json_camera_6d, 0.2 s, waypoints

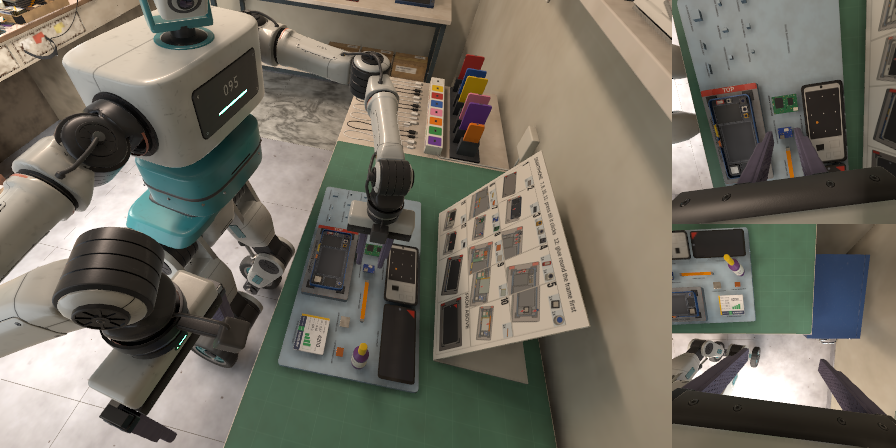R -185 206 454, -6 64 76, -35 70 -62, 128. L 80 84 790, -7 64 77, 98 18 -6, 38. Base. Camera 1505, 6 -64 -77
{"right": {"position": [-0.185, 0.206, 0.454], "rotation": [0.933, 0.310, -0.182, -0.354, 0.702, -0.618], "gripper": 0.128}, "left": {"position": [0.080, 0.084, 0.790], "rotation": [0.173, -0.749, 0.640, 0.982, 0.179, -0.057], "gripper": 0.038}, "base": [0.000, 0.000, 0.000]}

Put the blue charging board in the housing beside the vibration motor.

{"right": {"position": [-0.186, 0.206, 0.455], "rotation": [0.933, 0.310, -0.182, -0.354, 0.703, -0.617], "gripper": 0.128}, "left": {"position": [0.082, 0.089, 0.795], "rotation": [0.172, -0.748, 0.641, 0.983, 0.172, -0.063], "gripper": 0.038}, "base": [0.000, 0.000, 0.000]}
